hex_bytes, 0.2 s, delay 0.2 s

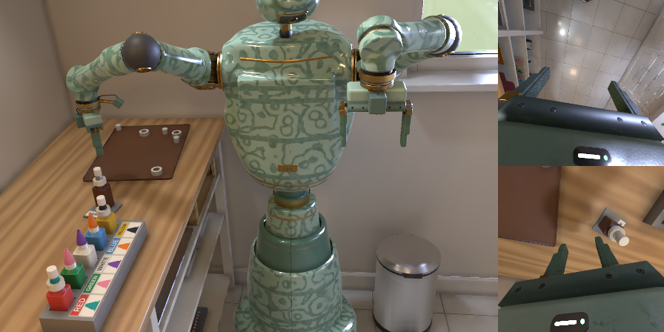R -497 700 1412, 0 100 -2, 38 -1 -92, 52. L 226 506 982, 0 100 0, 99 0 -12, 110. Base. Camera 1746, -3 49 87, 100 6 0

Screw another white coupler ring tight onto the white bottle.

9095E68647FC7F16C8879800800800800800800000800800800
